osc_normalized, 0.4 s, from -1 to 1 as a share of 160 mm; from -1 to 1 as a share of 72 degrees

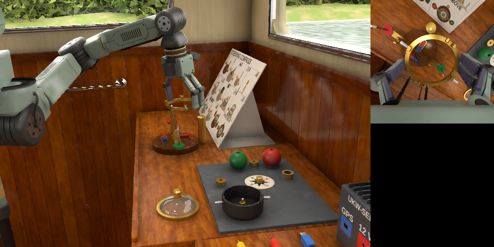R 687 95 979, 13 7 -99, 49 -87 0, 114. Base. Camera 437 -937 1266, 22 92 -32, 97 -25 -4

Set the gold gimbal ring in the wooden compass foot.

[-0.105, 0.264, -0.256, 0.000, 0.000, 0.000, -0.73, 0.000, 0.000, 0.000]
